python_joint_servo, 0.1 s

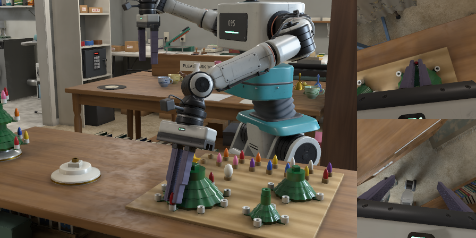R joints 114 44 -93 109 -69 97 -114, 404 -176 1032, 0 0 -100, 0 -100 0, 128. L joints 86 57 -107 57 -95 53 -142, 601 571 800, 31 21 -93, 54 -84 0, 12. Torso joints 327. Base. Camera 955 1465 1203, -37 -90 -23, -92 38 0
right.servo_j([1.995, 0.762, -1.632, 1.906, -1.203, 1.688, -1.984])
right.gripper.move(0.128)
left.servo_j([1.493, 0.993, -1.864, 0.989, -1.657, 0.931, -2.476])
left.gripper.move(0.012)
torso.move(0.327)
base.move(0.000, 0.000, 0.000)

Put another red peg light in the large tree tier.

left.servo_j([1.486, 0.989, -1.860, 0.975, -1.643, 0.931, -2.490])
left.gripper.move(0.028)
